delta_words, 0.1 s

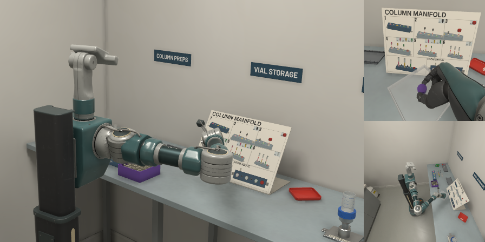R 142 668 1790, -33 83 44, 80 0 60, 11, tips 15 29 124, 15 64 125, 7 45 63, -10 43 56, -22 42 51. Base. Camera 1633, 1 27 96, 100 -3 0

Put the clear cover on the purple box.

R left 44 away 35 ccw 9 close 11t501512497i502488496m500500501r499500500l500500500 B500500500
